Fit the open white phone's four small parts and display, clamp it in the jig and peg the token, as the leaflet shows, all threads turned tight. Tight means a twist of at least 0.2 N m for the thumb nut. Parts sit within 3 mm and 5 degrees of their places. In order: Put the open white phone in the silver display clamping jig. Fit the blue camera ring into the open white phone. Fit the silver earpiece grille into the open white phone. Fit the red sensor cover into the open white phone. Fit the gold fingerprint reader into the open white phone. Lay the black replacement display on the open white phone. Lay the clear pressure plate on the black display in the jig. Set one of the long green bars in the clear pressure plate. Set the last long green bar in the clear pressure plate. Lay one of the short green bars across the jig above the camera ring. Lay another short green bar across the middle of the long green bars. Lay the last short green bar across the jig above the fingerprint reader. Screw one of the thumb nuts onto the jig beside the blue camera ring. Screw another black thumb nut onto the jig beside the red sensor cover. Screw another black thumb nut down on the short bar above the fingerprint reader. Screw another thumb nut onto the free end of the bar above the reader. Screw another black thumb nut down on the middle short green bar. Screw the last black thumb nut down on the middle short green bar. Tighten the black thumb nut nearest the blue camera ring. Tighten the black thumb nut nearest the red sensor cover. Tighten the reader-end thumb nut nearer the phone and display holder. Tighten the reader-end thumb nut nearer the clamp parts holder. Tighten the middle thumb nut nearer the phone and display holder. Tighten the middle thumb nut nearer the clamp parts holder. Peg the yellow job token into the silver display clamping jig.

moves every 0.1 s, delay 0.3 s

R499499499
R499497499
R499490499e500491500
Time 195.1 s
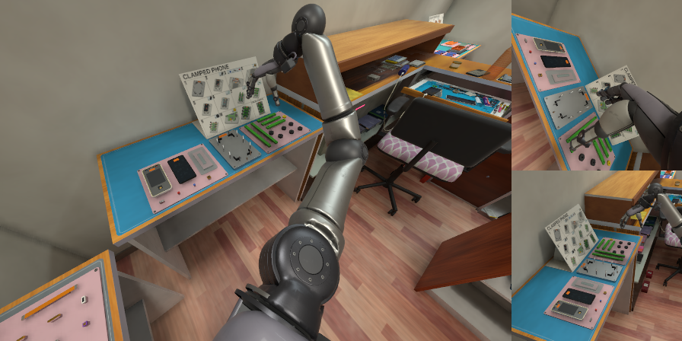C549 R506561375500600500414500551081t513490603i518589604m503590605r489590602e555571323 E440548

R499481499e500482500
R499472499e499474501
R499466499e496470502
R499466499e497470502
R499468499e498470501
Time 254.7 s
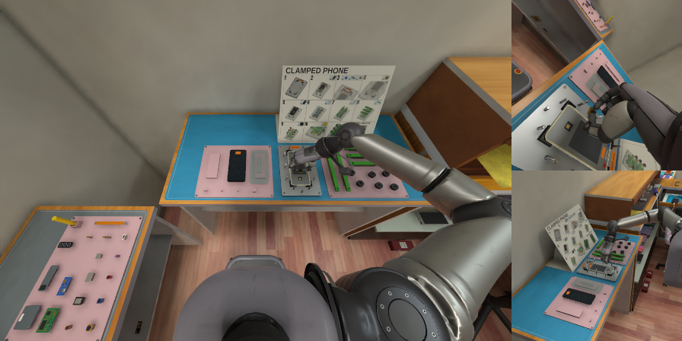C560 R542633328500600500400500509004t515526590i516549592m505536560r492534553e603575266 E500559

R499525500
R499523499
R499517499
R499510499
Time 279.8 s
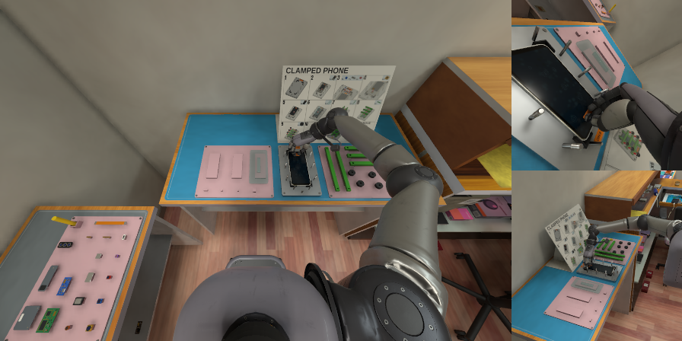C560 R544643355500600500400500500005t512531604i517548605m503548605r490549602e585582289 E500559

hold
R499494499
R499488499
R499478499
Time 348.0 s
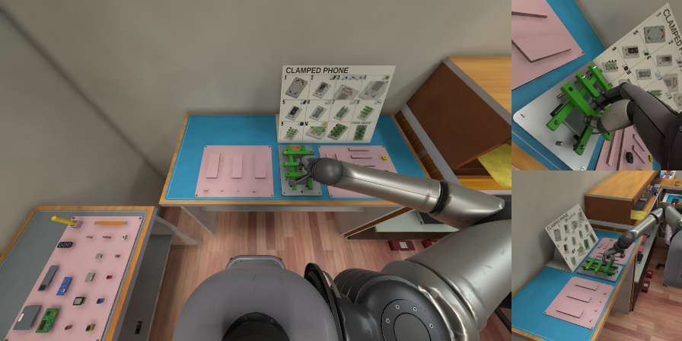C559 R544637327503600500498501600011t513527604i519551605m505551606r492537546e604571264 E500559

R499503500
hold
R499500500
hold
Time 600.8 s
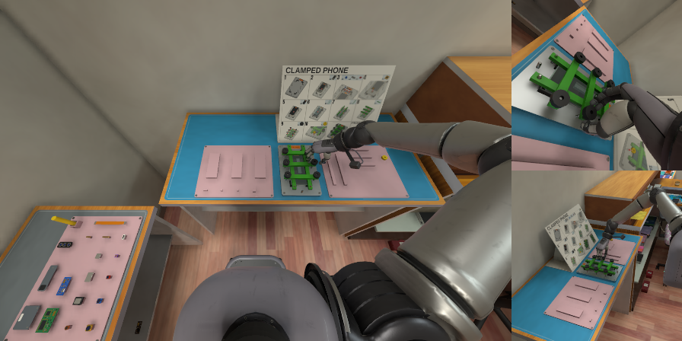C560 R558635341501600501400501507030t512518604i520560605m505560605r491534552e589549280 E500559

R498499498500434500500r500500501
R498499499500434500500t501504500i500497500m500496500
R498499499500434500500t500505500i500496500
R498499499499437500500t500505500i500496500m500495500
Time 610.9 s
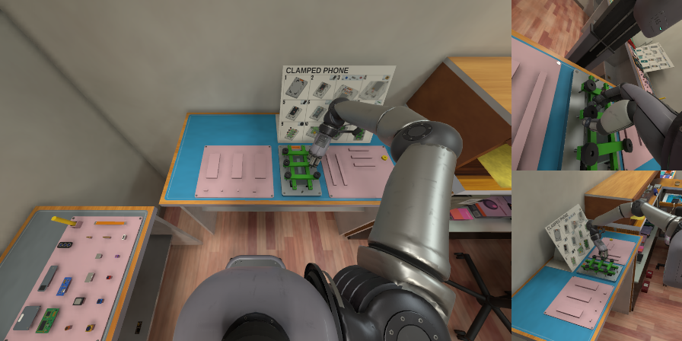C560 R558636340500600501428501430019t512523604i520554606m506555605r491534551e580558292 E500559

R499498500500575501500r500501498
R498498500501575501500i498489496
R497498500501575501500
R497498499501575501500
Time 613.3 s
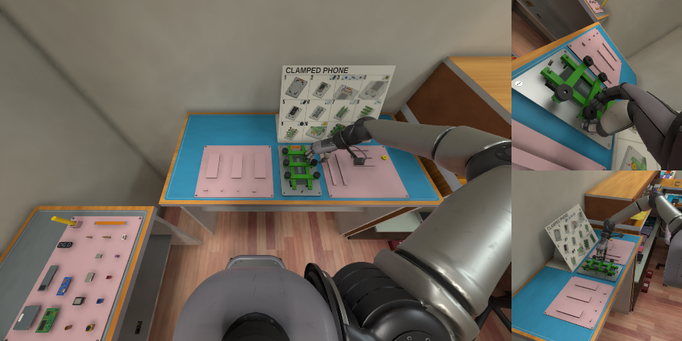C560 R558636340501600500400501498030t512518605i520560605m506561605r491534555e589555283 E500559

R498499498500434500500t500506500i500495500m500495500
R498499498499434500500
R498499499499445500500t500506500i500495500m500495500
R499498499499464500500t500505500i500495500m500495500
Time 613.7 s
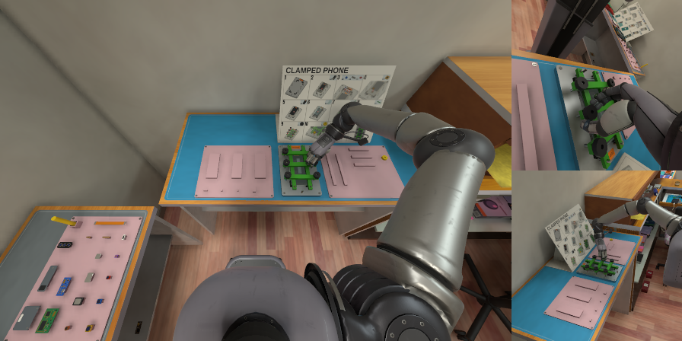C560 R558636340500600501428501431030t512518605i520560605m506561605r491534555e577560294 E500559

R499499499t500502499i500499500m500499500
Rt499508498i499497499m500497499
Rt500515495i499494498m499495497r500500497
Rt501519494i499492498m499492497
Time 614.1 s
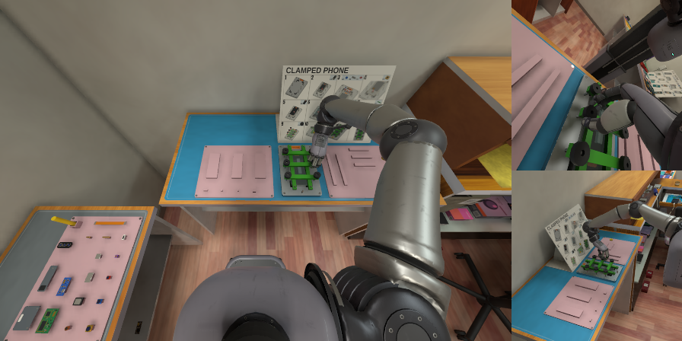C560 R558636340499600500476500403020t513523605i520555606m506556606r491534555e570560299 E500559

R499499499500504500500
R499498498501523500500t500517494i499492498m500492497r500500498
R499499498501546500500r500500498
R499499499500564500500r500500498
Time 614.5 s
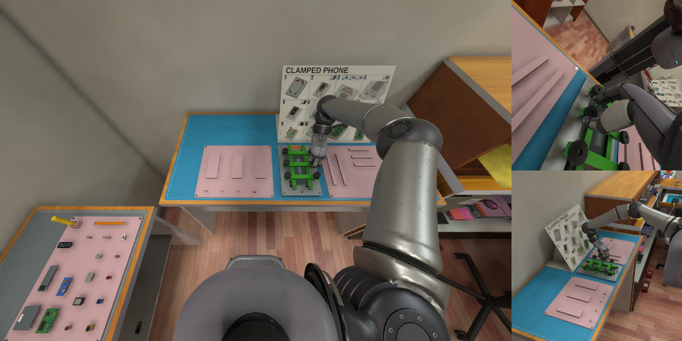C560 R558636340500600500479499402018t514525604i520554605m505555605r491534553e569560299 E500559

R499498499500572500500
R498498499500574500500r500501498
R498498500500574500500
R498498500500575501500
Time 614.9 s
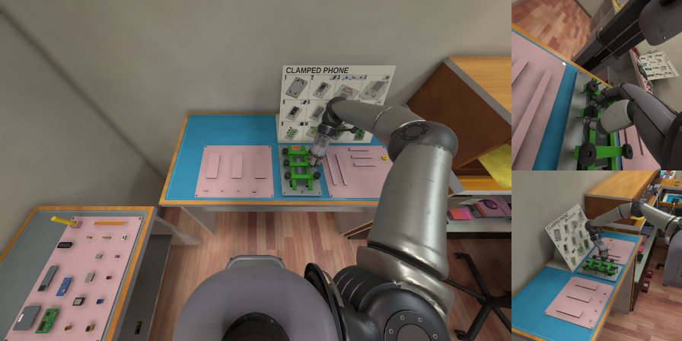C560 R558636340500600500435500424018t512525604i520554605m505555605r491534551e578559293 E500559

R498498500500575501500r500501498
R498498500501575501500
R498498501501575501500
R497498501501574501500
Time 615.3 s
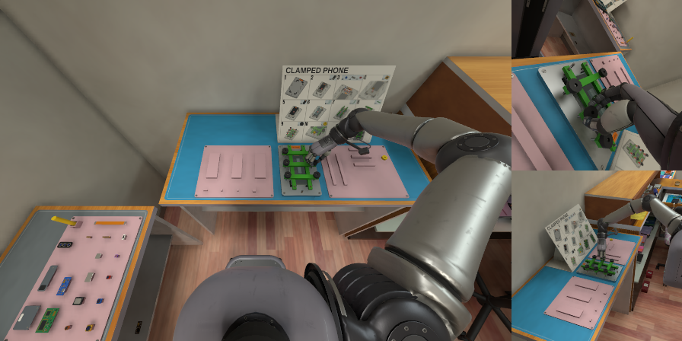C560 R557636340501600500400501496018t512525604i521554605m505556605r491535549e591553280 E500559

R498498501500575501500
R499498501500575500500
R500498501500575499500t504518494i499495498e426451530
R501498501501575498500
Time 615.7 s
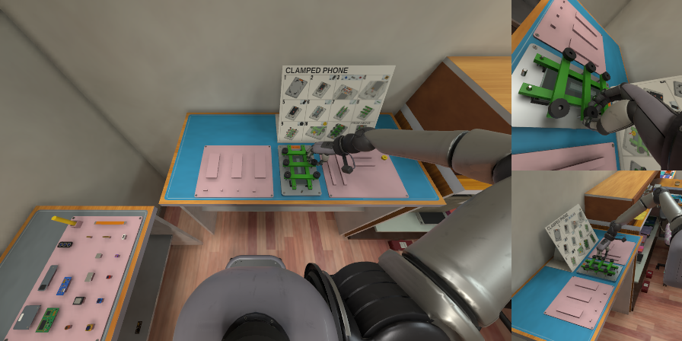C559 R556636340500600500430500571018t511524604i520553605m505555605r491536547e590540274 E500559

R501498500501568498500t504514497i499496499m500494498
R501498500501531498500t501505499i500498500m500498499
R500498500501488499500t498499500i499500500m500501500
R500498500500455500500t499498500i500501500m500502500
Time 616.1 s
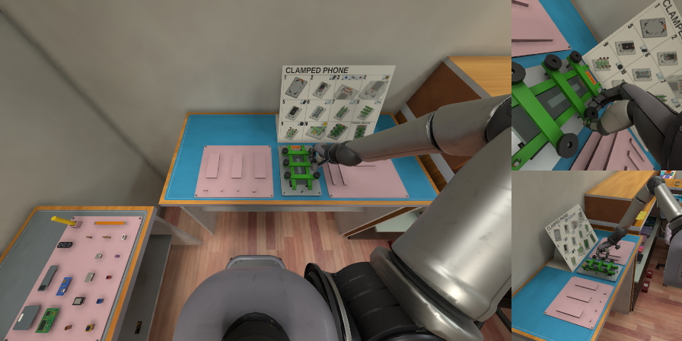C560 R557636340499600499506501600018t511524604i520553605m505555605r491536547e566526284 E500559

R501499499500440500500t499497500i500503500m500503500
R500500499501434499500t499497499i500504500m500505500
R499500499501433499500t500497499i500505500m500503500r500499504
R500500499501433499500t501498500i500504500
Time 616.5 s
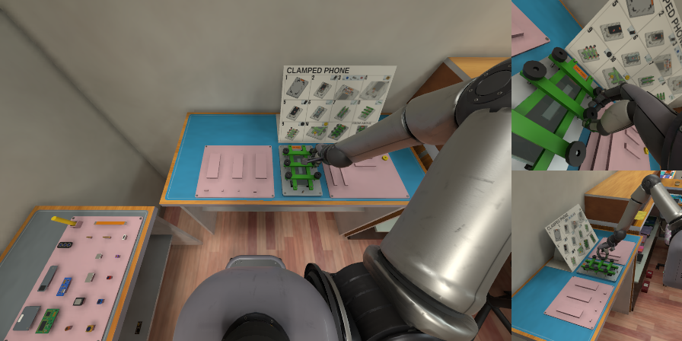C560 R557636340499600500499500600023t511520605i520554605m505557605r491536547e575529280 E500559

R503499499500434499500t502499500i500503500r500499505e536552491
R504499499500434499500r500499504
R502499499500434500500r500499504
R500499499500434501500
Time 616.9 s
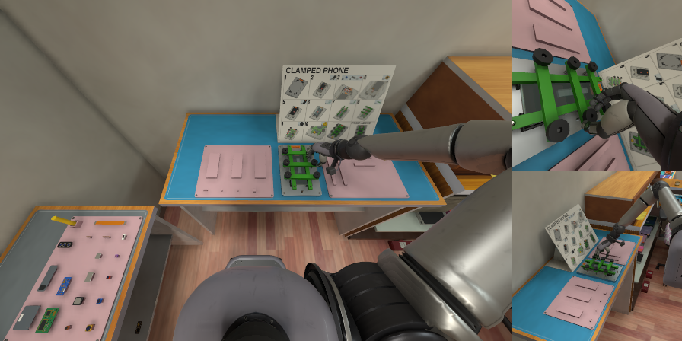C559 R556636340500600500431500572030t511517604i520559605m505560605r491535551e593545273 E500559

R499499499500434501500
R498499498500434501500
R498499498499433501500
R497499498499433500500
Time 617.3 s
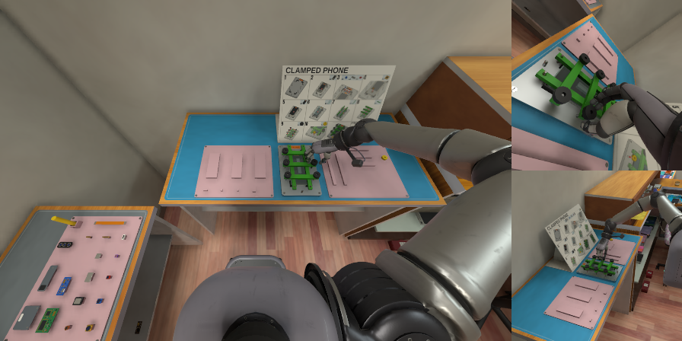C560 R558636340501600500400501507030t512518604i520560605m505560605r491534555e591555281 E500559

R498499499499434500500t500503500i500496500m500496500
R498499499500434500500t500504500i500495500m500495500
R499499499500437500500t500504500i500495500m500495500
R499499499499454500500t500504500i500495500m500495500
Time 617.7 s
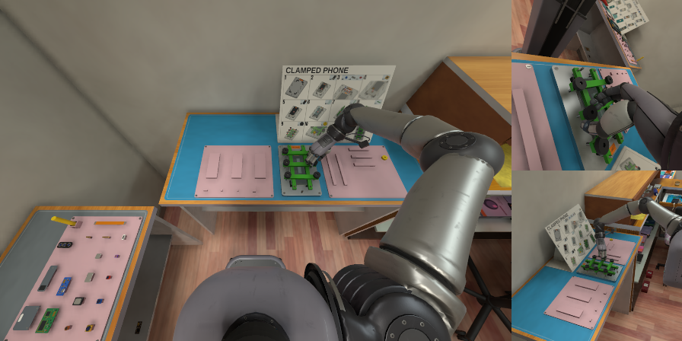C560 R558636340500600500422500437030t512518604i520560605m505560605r491534555e579560293 E500559

Rt500503500i500499500m500500499
Rt500499500i500499499m500499499
Rt500506499i499496499m500496499r500500499
R499499499t501512497i499493498m500492498r500500498
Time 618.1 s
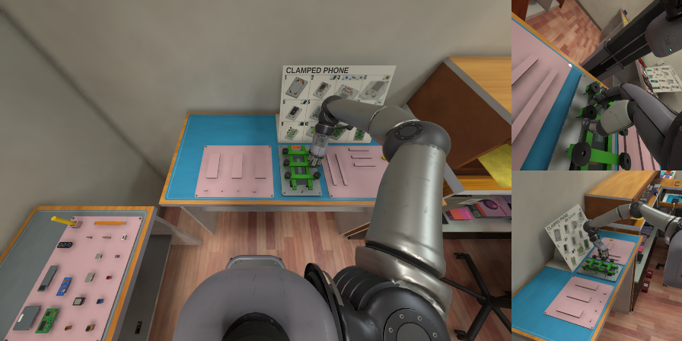C560 R558636340500600500477499403021t513522604i520555606m505555606r491534555e571561299 E500559

Rt502516495i499491498m500491497
R499499499501512500500t501513496i499494498m500493497r500500498
R499499499501535500500t501511498i499495499r500500498
R499499499501556500500r500500498
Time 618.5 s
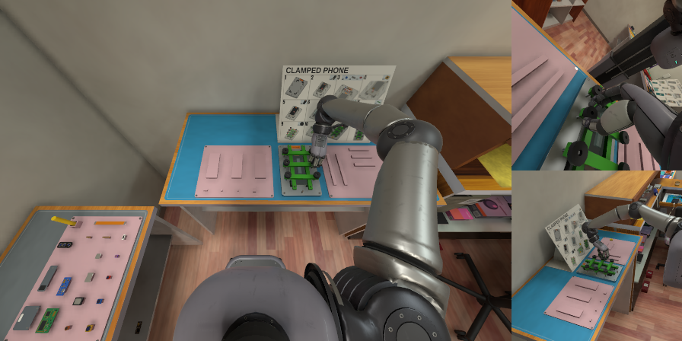C560 R558636340500600499479499402019t513523604i520554605m505555605r491534554e570561299 E500559

R499499500500569500500m499493498r500500498
R499499500500573500500t501512496i499494498m499492497r500500498
R499499500500574500500t501514495i499493498m499491497r500500498
R499499500500575501500t501515495i498492497m500490496r500501498
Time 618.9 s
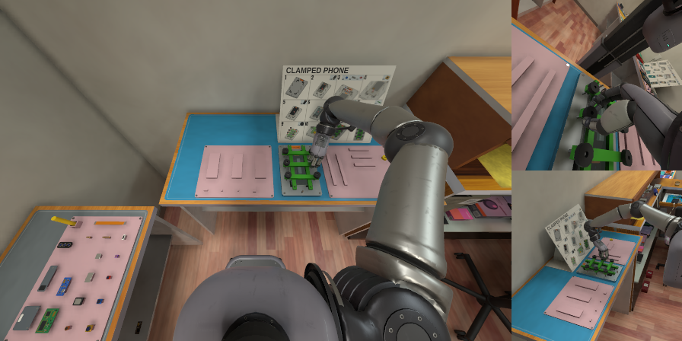C560 R558636340500600501443501418018t513523605i520554605m506555605r491534552e577560294 E500559

R499499500500575501500r500501498
R499498500500575501500r500501498
R499498500501575501500
R498498500501575501500
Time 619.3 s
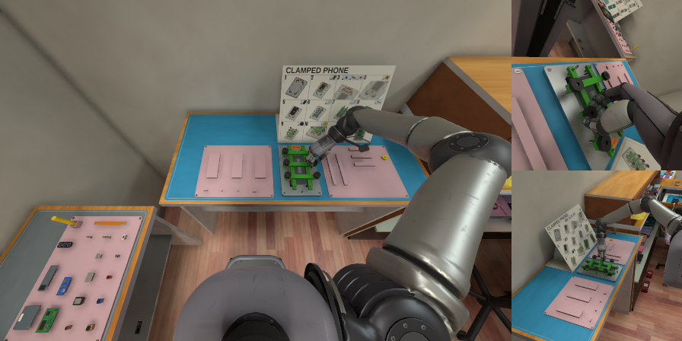C559 R558636340501600500400501496018t513524604i520554605m506555605r491535549e591555282 E500559

R497498500501575501500i499492498r500501499
R498498500500575501500
R500498500500575500500
R501498500501575499500
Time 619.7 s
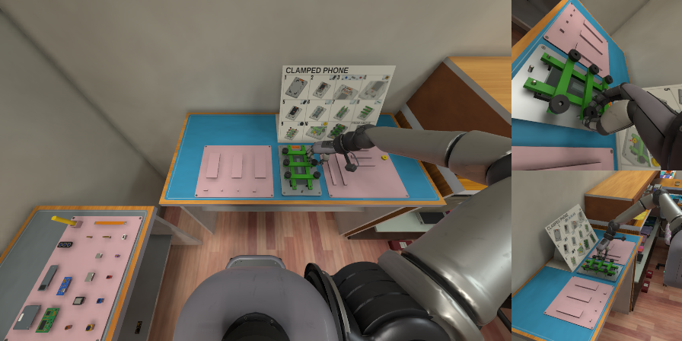C559 R557636340501600500423501564018t512523604i520553605m506554605r491535547e592543274 E500559

R502498499501575498500t505517495i499495499m499491497e397466536
R501499499501562498500t502509498i500497499m500495498
R501500499501540498500t499500500i500499500m500499500
R500500499500507499500t498498500i500501500m500501500
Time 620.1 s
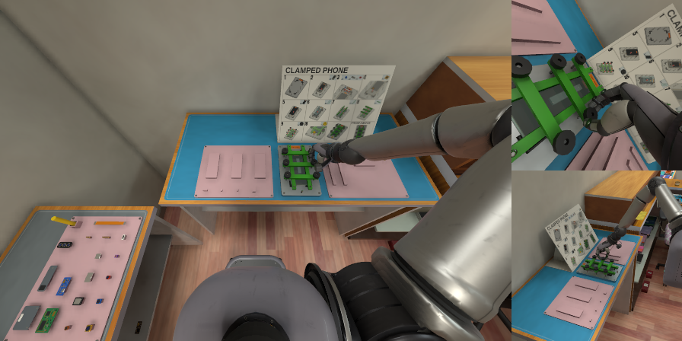C560 R557636340499600499496501600018t510523604i520552605m506554605r491536547e566526283 E500559

R500500499500472500500t499497500i499502500m500502500
R500500499500447500500t500497500i499504500m500504500
R499500499500432500500t500496500
R499500499501427500500
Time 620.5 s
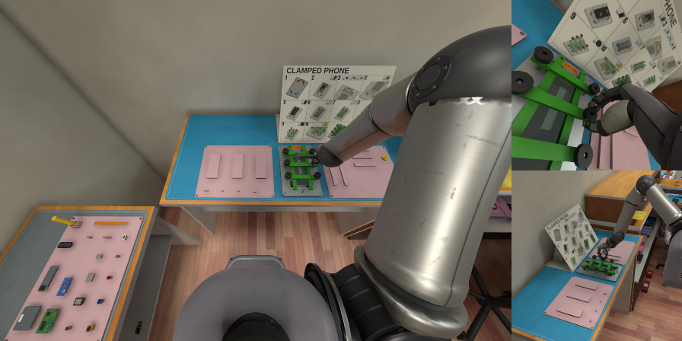C560 R558636340500600500534500594021t510521604i520554605m506556606r491536547e557525286 E500559

R499500499501425500500t501499500i500503500m500502500r500499503
R501500499501425499500t502500500i500503500r500499504e567566472
R505499499501426499500r500500505
R506499499501426499500t501501500r500499504
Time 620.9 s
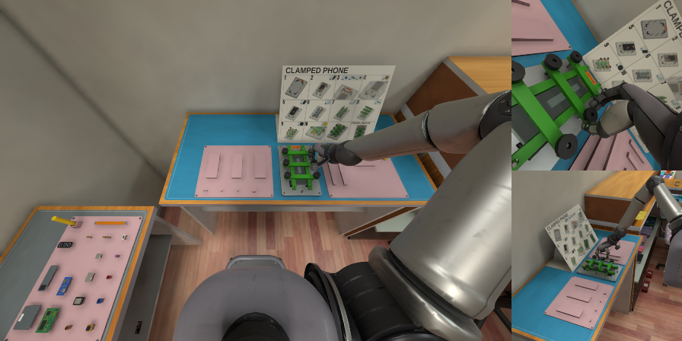C560 R556636341499600499454500589029t510517604i519557605m506560606r491536547e586536276 E500559

R504498499501427500500r500499503
R501499499500426501500i500501500r500499503
R499499499500426501500
R497499499499426501500t500505500i500495500m500494500r500500502
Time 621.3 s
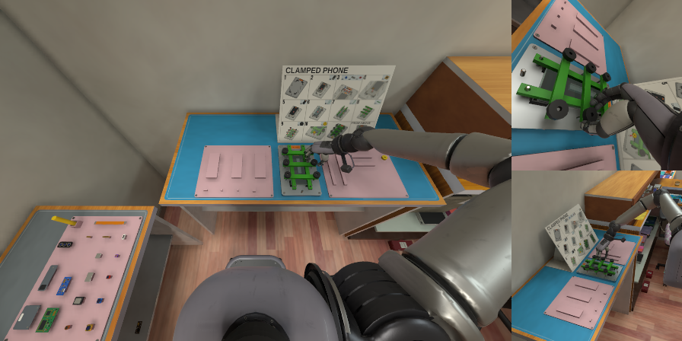C559 R557636341501600500407501536030t512518604i519560605m506560606r491535552e595554276 E500559

R497499498499426501500
R497498498499438501500t500505500i500495500m500494500
R499498498499460501500t500504500i500501500m500500499
Ri500498499m500498499
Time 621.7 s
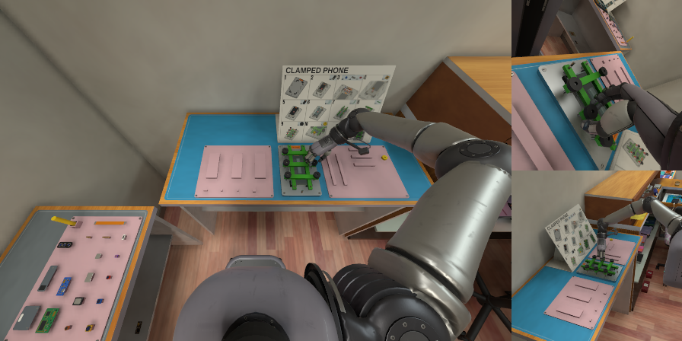C560 R558636340501600501410501456026t512520604i520558606m506558606r491534555e583560290 E500559

Rt501509498i500494499m499495498r500500498
R499499499t502515495i499491498m499491497
R499499499t502511497i499494499m500494498r500500497
R499499499500504499500t502512496i499494498m500494498
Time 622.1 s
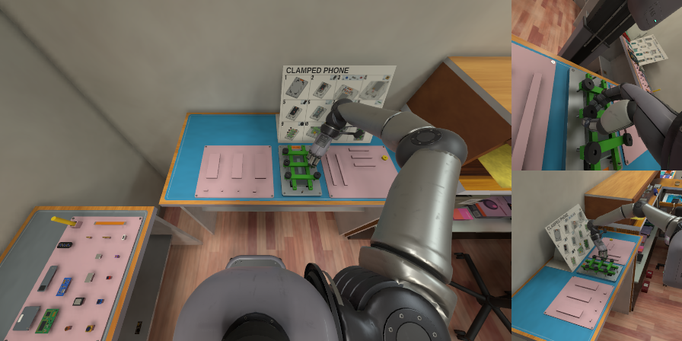C560 R558636340499600500438499421021t512523605i520556605m506556605r491534555e577562294 E500559

R499499499501521499500r500500498
R499499499501540499500t501513496r500500498
R500499499501555500500r500500498
R500499499500562501500i499493498r500500498
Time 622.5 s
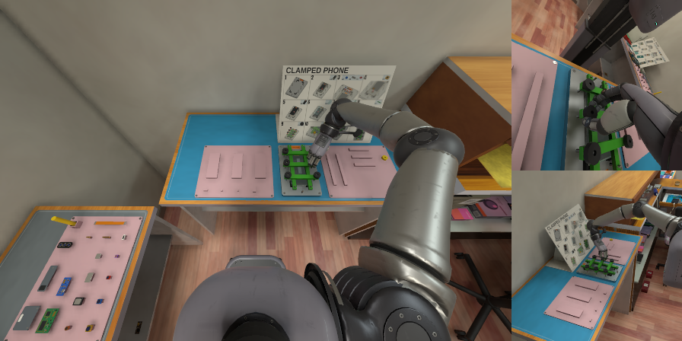C560 R557636340500600500437499422018t512524604i520555605m505554605r491534552e578562294 E500559

R499498499500564501500t503514496m500493497r500501498
R499498499500562501500t503515495r500501498
R499498499500545501500r500501498
R499498499500526501500t504515495r500501498
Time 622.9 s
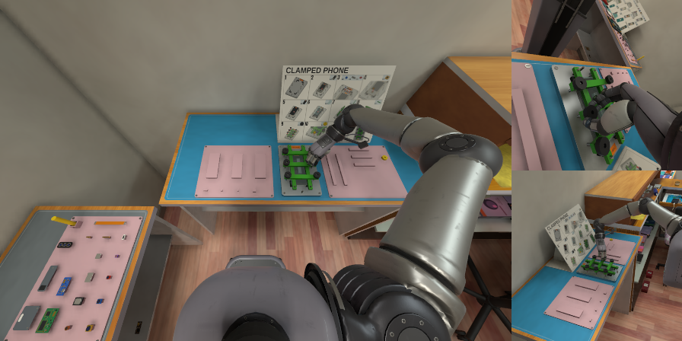C560 R558636340500600500405501470018t511524604i520555605m505554605r491534550e589558284 E500559

hold
hold
hold
hold
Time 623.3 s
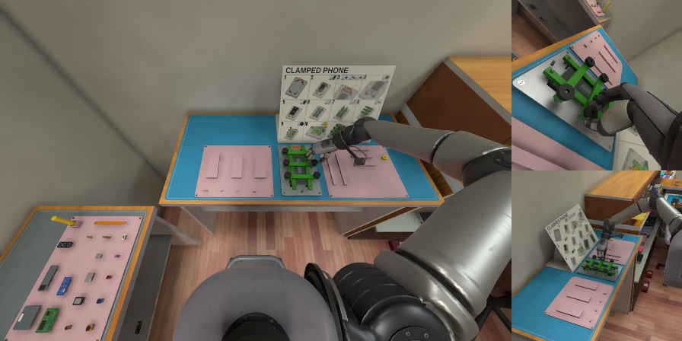C560 R557636340500600500401500517018t510524604i520555605m506555605r491536547e594555277 E500559

Rt503507498i499496499m500496499
Rt500499500i500499500m500499500
Rt500499500i500502500m500501500
Rt500498500i500503500m500503500
R499495499500496500500t500497500i500504500m500504500
R498491500500491500500t500497500i500504500m500504500
R494487502500486500500t501497500m500503500r500499502
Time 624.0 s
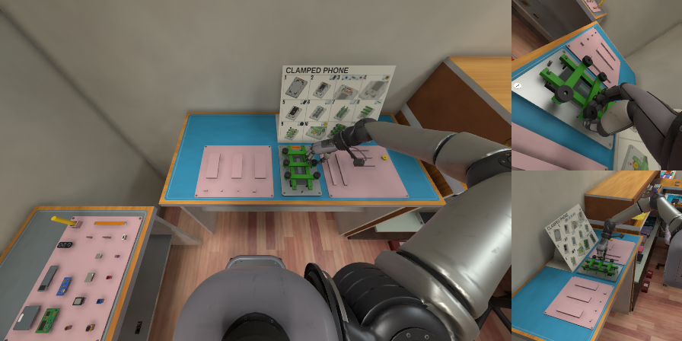C560 R557636340500600500402500518022t510522604i520556605m506556605r491536547e595555277 E500559

R488487506500483499500r500499504
R475490512500481499500t502499501i500501500r500499504
R463494518500479500500r500499505
R454498522500478500500t501499500r500499504
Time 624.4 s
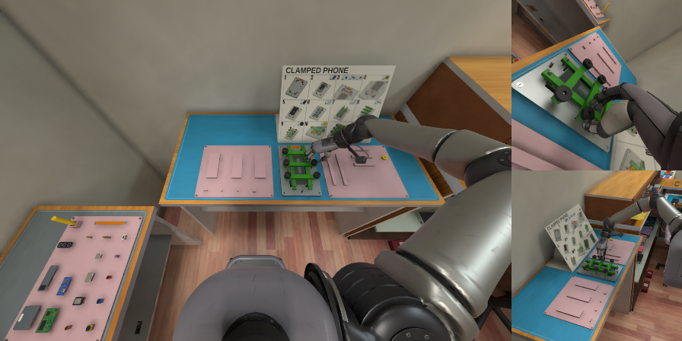C560 R557633341499600500400499508029t511519604i520560605m506560605r491535548e593554279 E500559

R450499524500478500500r500499504
R450500524500478500500r500500502
R454500522500479500500
R465504516500480500500
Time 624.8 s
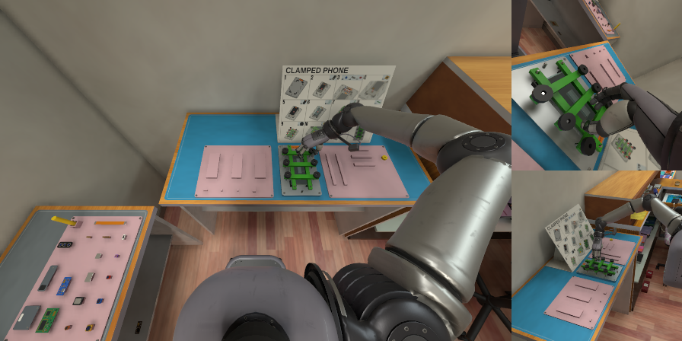C560 R546632346500600500401500485030t512518604i520561605m506561605r491534554e582556290 E500559

R478508509500480500500
R489511504501481500500
R496511500501483500500
R498508499501489500500
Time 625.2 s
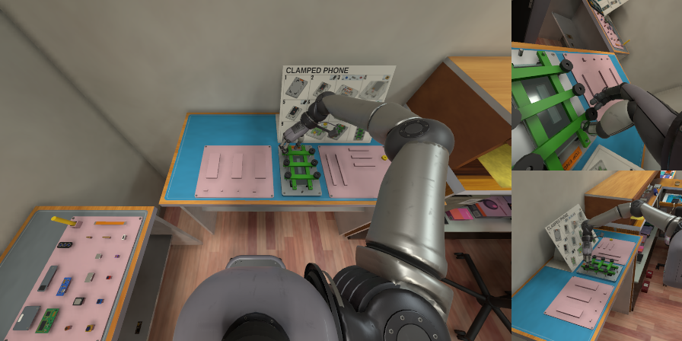C560 R532633354500600500409500460031t512517604i520561605m506561605r491534555e568561300 E500559

R499504499500494500500e488501504
Re487494504
Rt501501500i500499500m499498500e487490503
Rt501504500i500495500m499494500
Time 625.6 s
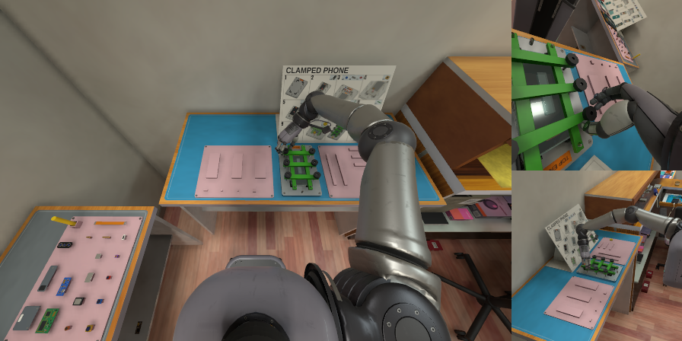C560 R531636354500600500415500447031t512517604i520561605m506561605r491534555e562565302 E500559

hold
Rt500504500i500495500m500494500
Rt500503500i500495500
Rt500503500i500495500m500500499
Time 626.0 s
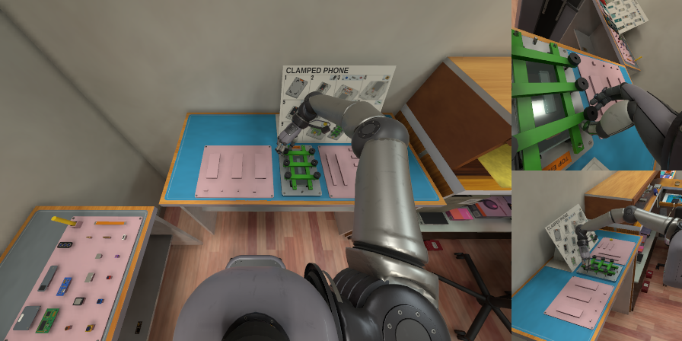C560 R531636354500600500416500446024t513520604i520557605m505556606r491534555e559563303 E500559

R499499499500501500500t500499500i500497500m500500499
R500499500500515500500t500505499i499498499m500495498
R500499500500536500500t501512497i499495498m500491497r500500498e525476487
R500499499501554500500t501514496i499494498m500491497
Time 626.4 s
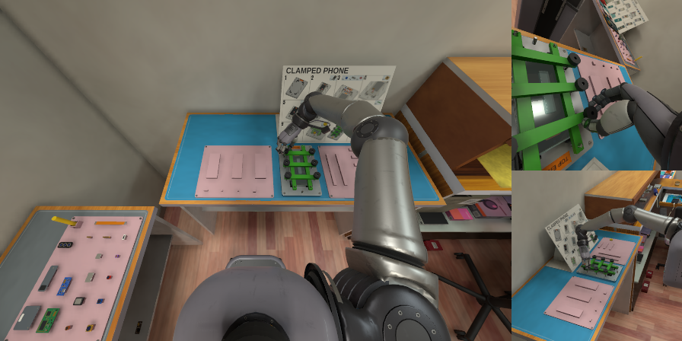C560 R531636354500600500416500446021t513522604i521554606m505556605r491534555e559563303 E500559

R500499499501565500500t501515496i499493498m500490497r500500497
R500499499500568500500t501516495i498492497m499489496
R499498499500569501500t501517495i498491497r500500498
R499498499500569501500r500500498
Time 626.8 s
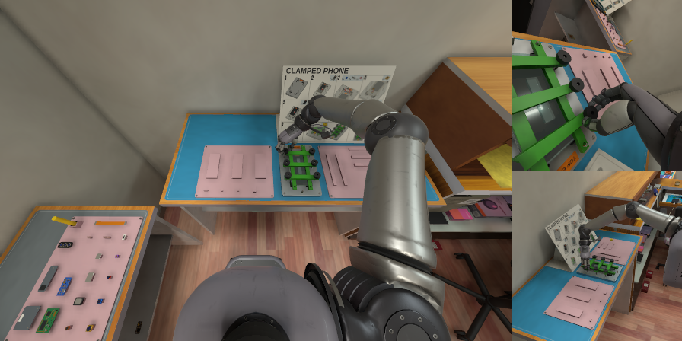C560 R531637354500600501400500490018t513524604i521553605m506555605r491534553e568554298 E500559

R500498500500569501500r500500498
R500499500500569500500r500500498
R500499500500569499500
R501499499500569499500t502518494i499493498r500501498e438469504
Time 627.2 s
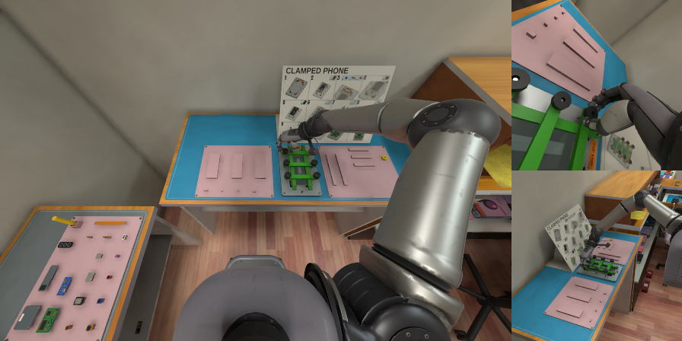C560 R530637354500600500416500555017t513523604i520552605m505554605r491534551e571542292 E500559

R501499499501568499500
R502499499501566499500
R502498499501561498500e416492500
R501498499501553499500i498492497r500501499e442500500
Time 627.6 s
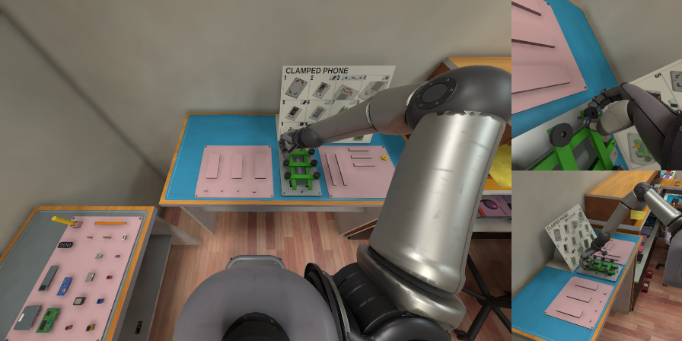C560 R530637354499600499478501598017t512523604i520552605m505554605r491534549e554532293 E500559

R501499498500535499500
R501499498500519500500
hold
hold
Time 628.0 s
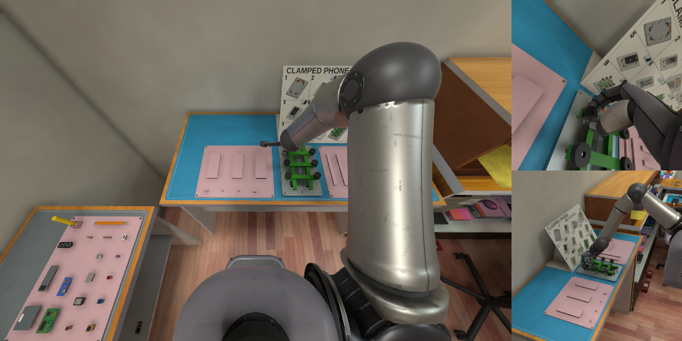C560 R531636354500600501542499591017t513523604i520553605m505554605r491535548e534530293 E500559

hold
Rt500516495m500491497
R500499498500496500500t500507498i499497499m500496499
R500499498500480500500t500499500i500501500m500501500e515496499
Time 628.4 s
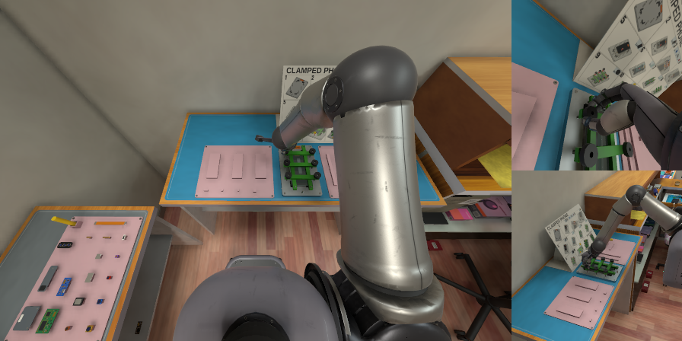C560 R531636354501600500552499585017t514524604i520553605m505554605r491536547e532531293 E500559

R500499498499461501500t500498500i500502500m500502500e542497500
R500499498499445501500t500497500i500503500m500503500
R499499498499436501500t499497500i500503500m500504500
R499500498500432501500t499497500i500504500m500505500r500499503
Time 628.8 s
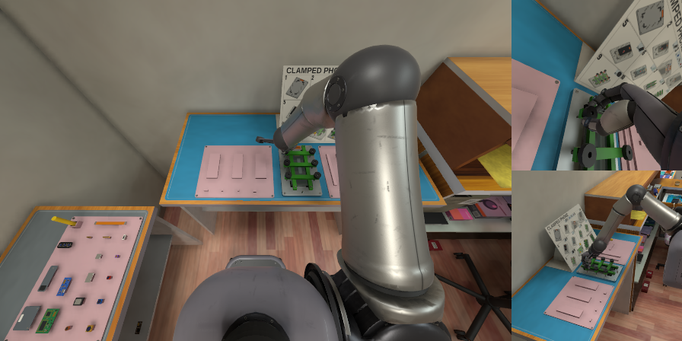C560 R531636354501600500537499593021t514521604i520555605m505555606r491536547e536530293 E500559

R499500498500431501500t499498500r500498505
R499500498500430500500i500503500r500498505
R500499498501430500500r500499505e546534498
R501500498501430500500
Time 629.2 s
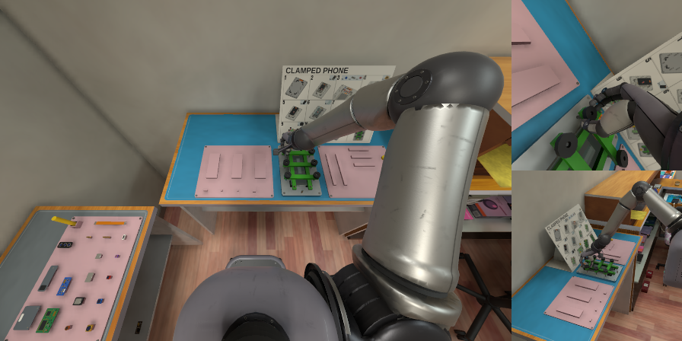C560 R530636355500600500467500595029t514518604i520559605m505560606r491535550e560534292 E500559

R502499498500431500500
R501499498500432500500r500500501
R501499498500432500500
R500500498500432500500
